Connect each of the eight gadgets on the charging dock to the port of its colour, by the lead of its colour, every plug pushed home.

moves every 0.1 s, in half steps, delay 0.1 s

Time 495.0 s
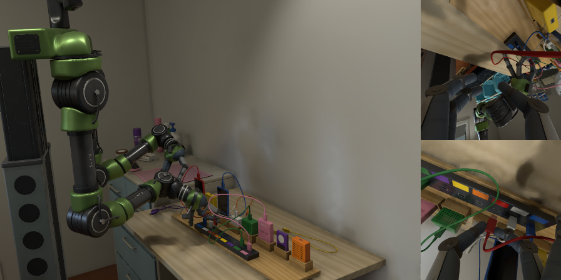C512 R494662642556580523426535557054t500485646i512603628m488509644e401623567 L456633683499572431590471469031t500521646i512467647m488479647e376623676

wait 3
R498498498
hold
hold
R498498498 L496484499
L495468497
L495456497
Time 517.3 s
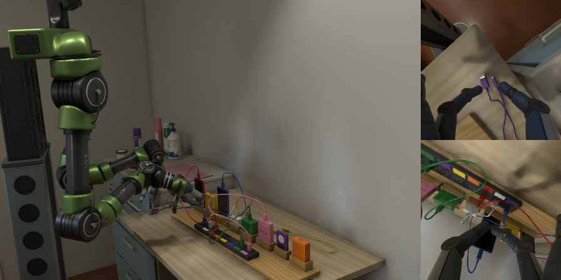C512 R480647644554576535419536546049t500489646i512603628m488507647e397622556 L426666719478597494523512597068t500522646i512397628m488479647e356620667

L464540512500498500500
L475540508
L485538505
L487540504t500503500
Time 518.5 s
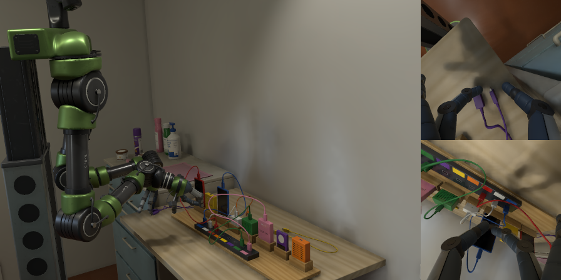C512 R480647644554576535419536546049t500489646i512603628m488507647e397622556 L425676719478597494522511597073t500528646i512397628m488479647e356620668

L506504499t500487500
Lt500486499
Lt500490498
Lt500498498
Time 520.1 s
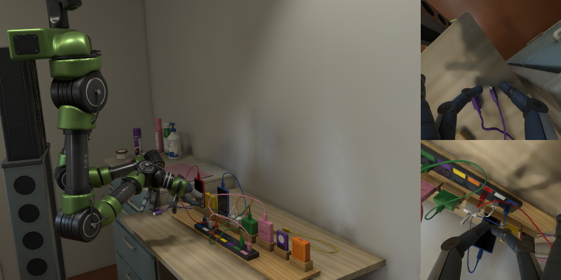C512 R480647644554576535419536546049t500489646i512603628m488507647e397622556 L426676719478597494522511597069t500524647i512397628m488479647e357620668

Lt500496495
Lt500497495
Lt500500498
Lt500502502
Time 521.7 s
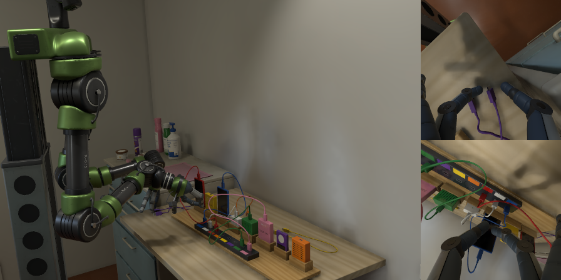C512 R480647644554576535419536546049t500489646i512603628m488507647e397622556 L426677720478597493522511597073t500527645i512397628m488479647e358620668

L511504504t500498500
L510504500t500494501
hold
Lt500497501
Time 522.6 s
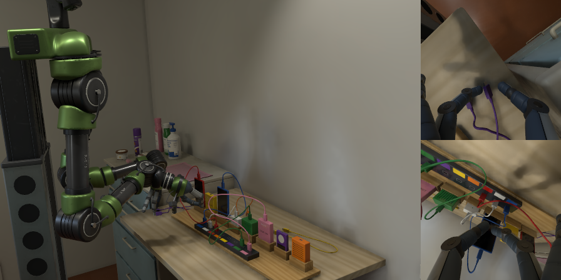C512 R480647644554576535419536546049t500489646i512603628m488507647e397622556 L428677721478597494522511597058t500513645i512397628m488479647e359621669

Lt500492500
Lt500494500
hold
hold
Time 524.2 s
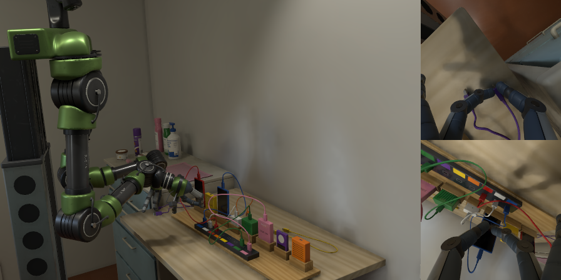C512 R480647644554576535419536546049t500489646i512603628m488507647e397622556 L428677721478597494522511597052t500517646i512397628m488500642e359621669

Lm500503496
Lt500494498m500502497
Lm500502498
Lm500503500
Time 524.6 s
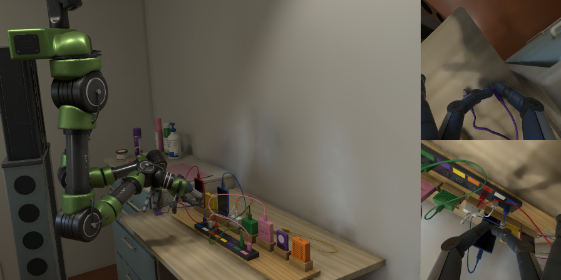C512 R480647644554576535419536546049t500489646i512603628m488507647e397622556 L428677721478597494522511597051t500514645i512397628m488497642e359621669

Lm500504501
Lm500506501
Lm500507500
Lm500509498
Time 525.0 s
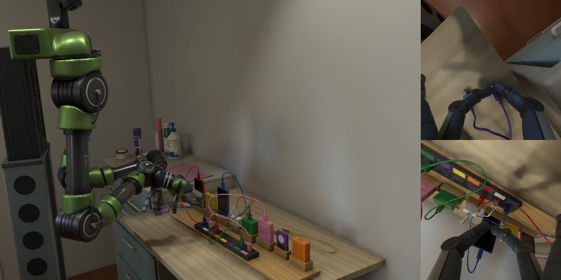C512 R480647644554576535419536546049t500489646i512603628m488507647e397622556 L428677721478597494522511597051t500514645i512397628m488496645e359621669

Lm500509496
Lm500510493
L498500498m500506494
R496498501 L500478502500502500500m500504495
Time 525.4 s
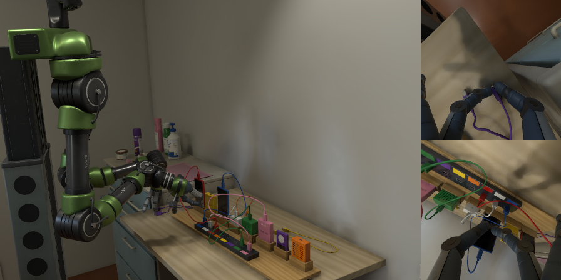C512 R480647644554576535419536546049t500489646i512603628m488507647e397622556 L428677721478597494522511597050t500514645i512397628m488497644e359621669

R492496501500498502500 L505450507502504502500m500503495
R482488501501498504500 L515412518511510502500m500504495
R472482501503498506500 L525386528517514503500m500505496
R464474502503498508500 L532372535521516503500m500507498
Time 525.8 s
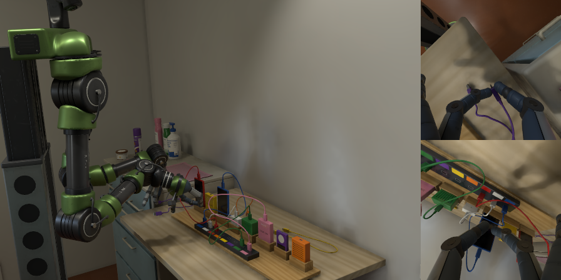C512 R477646644553577536418535546049t500489646i512603628m488507647e397622555 L431665723477597499527507596051t500514645i512397628m488496641e361621670

R462470502504496510500 L535366541525516504500
R462466504504496512500 L537366540527516504500
R464464504506496511500 L537366540527516504500
R464460504506498511500 L535364537527514502500
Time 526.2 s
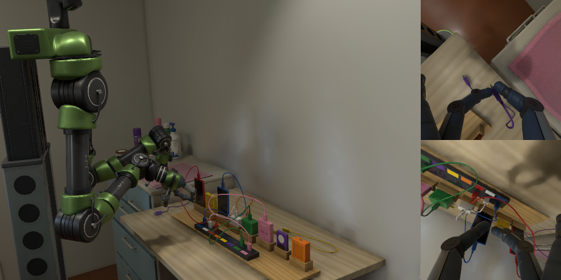C512 R471640645547579539415528545049t500489646i512603628m488507647e397622554 L437642731476596516536493593050t500514645i512397628m488497642e370623675

R466458504506498511500 L534362535527512502500
R468456503508498511500 L532362531527508502500
R470456505508498511500 L529362528527506502500
R473454507508498511500 L526360522526506500500
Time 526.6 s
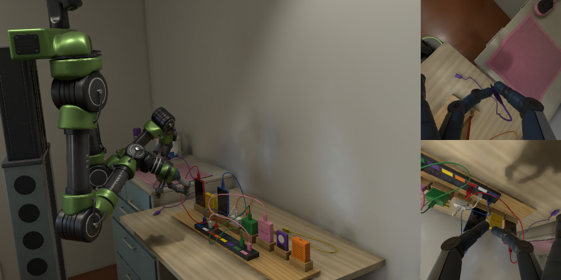C512 R466633646542580543413521545049t500489646i512603628m488507647e398622554 L443618737477592532542479588050t500514645i512397628m488497643e384623680

R473454507508498511500 L523358518524504500500
R477452508510500511500 L521356515522502498500
R479452508510500512500 L518356513522500496500
R482450511510500512500 L514356510519498495500
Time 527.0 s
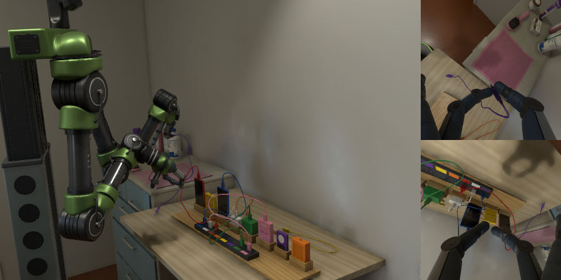C512 R462625647536580547412513546049t500489646i512603628m488507647e399622557 L447593740479587545543467584050t500514645i512397628m488497643e402620686

R484452513510500512500 L511356506519498495500
R488454514510500511500 L506356501515498495500
R491454518510500511500 L506354497513498494500
R493456521508498511500 L503354493511496492500
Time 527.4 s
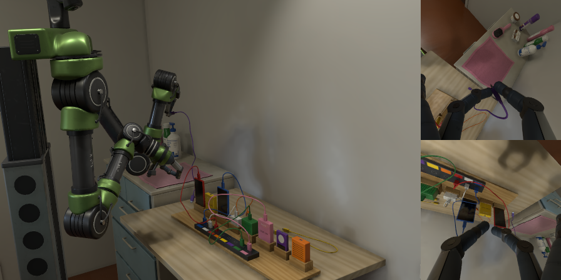C512 R459617650531580552411504546049t500489646i512603628m488507647e401623563 L449569741481583553541458581050t500514645i512397628m488497643e424611690

R496458527508498511500 L501354492511496492500
R499462533506498509500 L498356490509498492500
R502466538504500510500 L496356488507500493500
R503470544501498508500 L491358485505500495500
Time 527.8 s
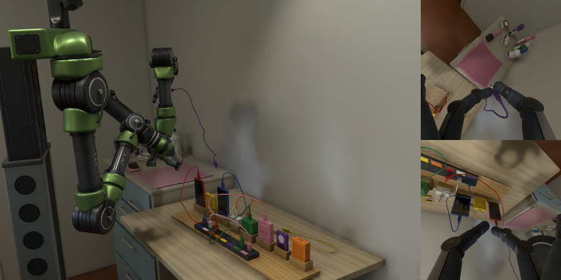C512 R459610656526579555411497546049t500489646i512603628m488507647e405623573 L450544740484581557538452579050t500514645i512397628m488497643e447593693

R503474552499498508500 L489358484506502497500
R502478562497496507500 L487358480504504499500
R498482573495496507500 L484356478505506503500
R490484587490492504500 L482356477508508509500
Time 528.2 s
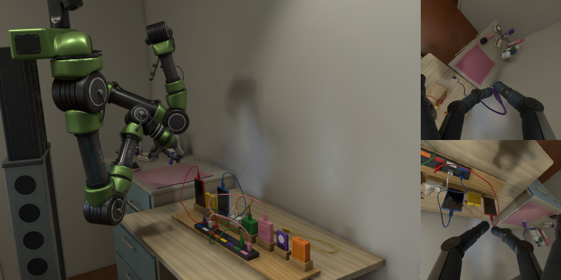C512 R460607666521581554410494544049t500489646i512603628m488507647e410622587 L448519737486579559539450577050t500514645i512397628m488497643e463568693

R481486603486490502500 L480360475509510517500
R470484610483488497500 L479370473513510528500
R470486588487492496500 L482386475514510536500
R480490548 L487422480511508531500
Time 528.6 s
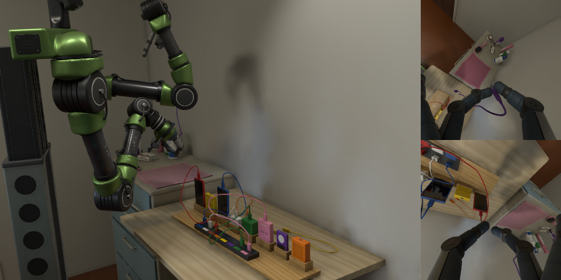C512 R456605684518586548408498539049t500489646i512603628m488507647e413617604 L445497733479573565551451571050t500514645i512397628m488497643e471547686

L492458487
hold
L499496496502500502500
hold
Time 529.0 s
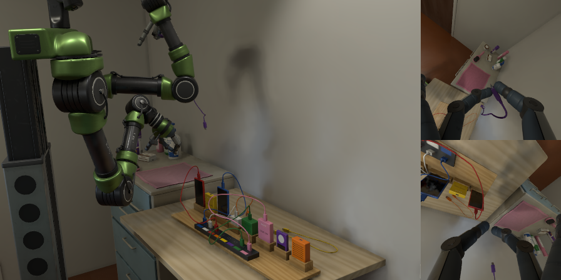C512 R455604685519586548408498539049t500489646i512603628m488507647e413616606 L444491732475570567556454569050t500514645i512397628m488497643e472543683

hold
hold
hold
hold
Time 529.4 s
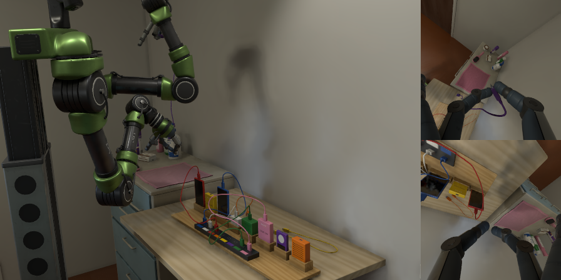C512 R455604686519586548408498539049t500489646i512603628m488507647e413616606 L444491732475569568556453569050t500514645i512397628m488497643e472543683

hold
hold
hold
hold
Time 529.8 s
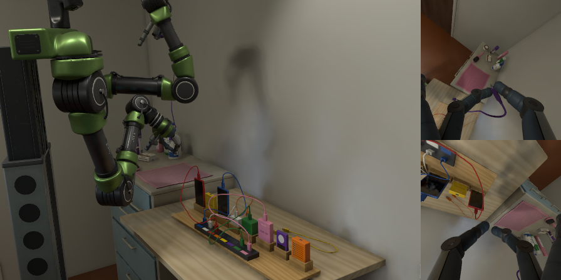C512 R455604685519586548408498539049t500489646i512603628m488507647e413616606 L444492732475569568556453569050t500514645i512397628m488497643e472543683

hold
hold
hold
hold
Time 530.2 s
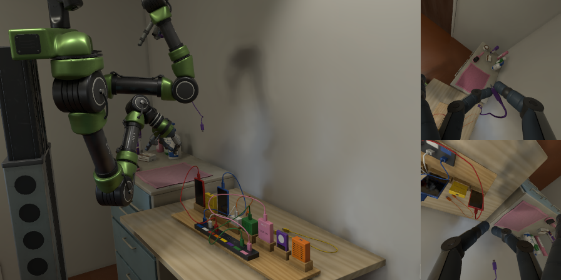C512 R455604685519586548408498539049t500489646i512603628m488507647e413616606 L444492732475569568556453569050t500514645i512397628m488497643e472543683

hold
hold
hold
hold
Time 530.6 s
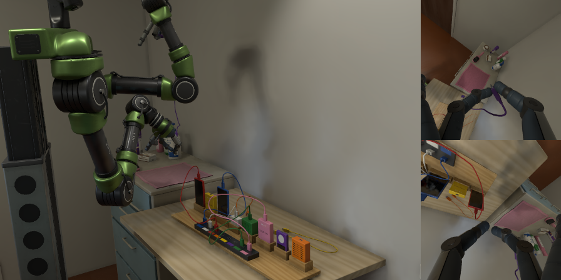C512 R455604685519586548408498539049t500489646i512603628m488507647e413616606 L444492732475569568556453569050t500514645i512397628m488497643e472543683

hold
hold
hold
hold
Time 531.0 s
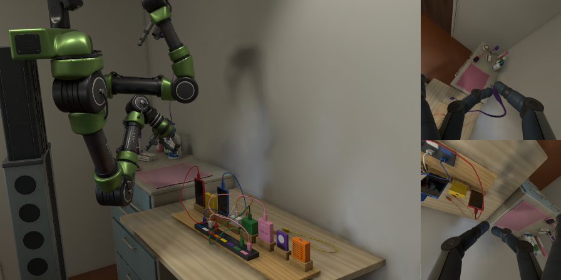C512 R455604685519586548408498539049t500489646i512603628m488507647e413616606 L444492732475569568556453569050t500514645i512397628m488497643e472543683

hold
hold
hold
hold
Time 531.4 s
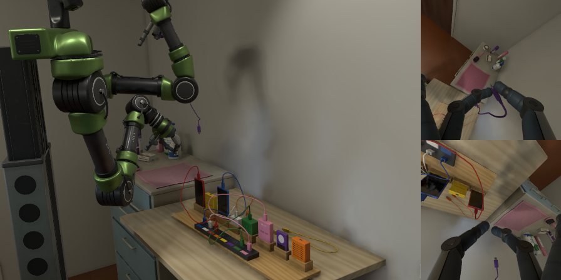C512 R455604685519586548408498539049t500489646i512603628m488507647e413616606 L444492732475569568556453569050t500514645i512397628m488497643e472543683

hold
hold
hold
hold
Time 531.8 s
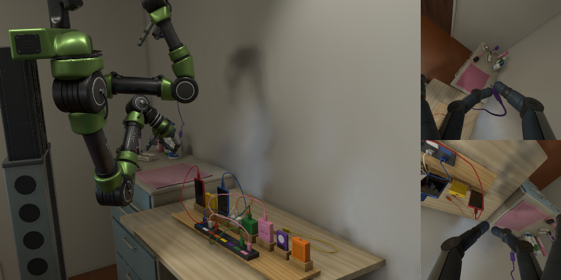C512 R455604685519586548408498539049t500489646i512603628m488507647e413616606 L444492732475569568556453569050t500514645i512397628m488497643e472543683

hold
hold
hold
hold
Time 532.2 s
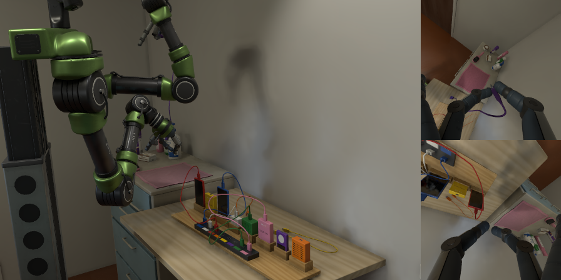C512 R455604685519586548408498539049t500489646i512603628m488507647e413616606 L444492732475569568556453569050t500514645i512397628m488497643e472543683

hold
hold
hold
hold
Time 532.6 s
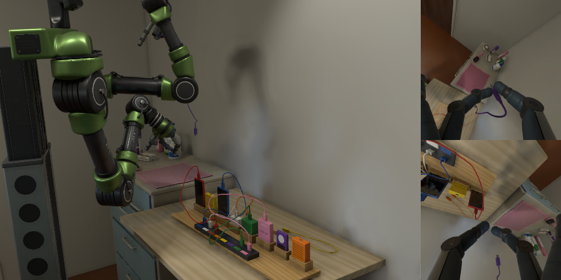C512 R455604685519586548408498539049t500489646i512603628m488507647e413616606 L444492732475569568556453569050t500514645i512397628m488497643e472543683

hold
R495490507501498494500 L492490487503500506500
R495488509 L491488485
R495490507501498494500
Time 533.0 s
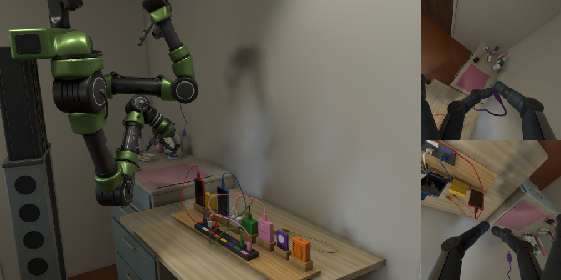C512 R455603687520585548408500538049t500489646i512603628m488507647e413616607 L444491731473568568557454568050t500514645i512397628m488497643e472543681

hold
L497498496
hold
hold
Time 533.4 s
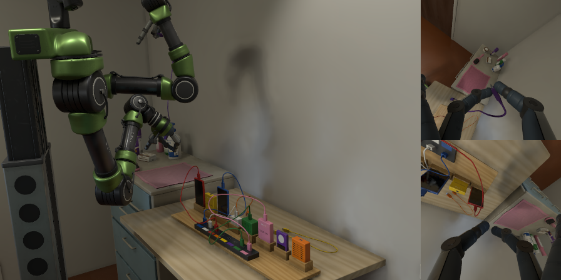C512 R455603687521585548408501538049t500489646i512603628m488507647e413616607 L444490731473568568557454568050t500514645i512397628m488497643e472543681

hold
hold
L495498495
hold
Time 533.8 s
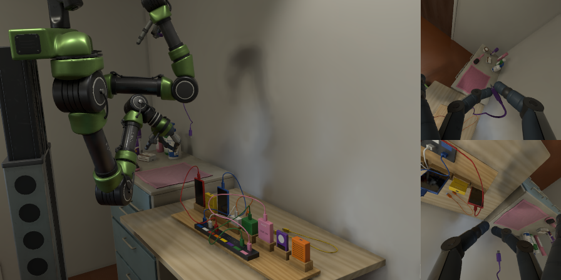C512 R455603687521585548408501538049t500489646i512603628m488507647e413616607 L444490731473568568557454568050t500514645i512397628m488497643e472543681

hold
L497498496
hold
hold
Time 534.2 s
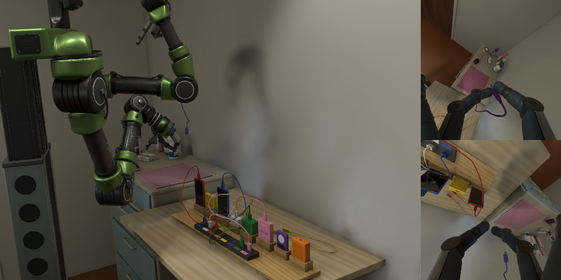C512 R455603687521585548408501538049t500489646i512603628m488507647e413616607 L443490731473568568557454568050t500514645i512397628m488497643e472543680

hold
hold
hold
hold
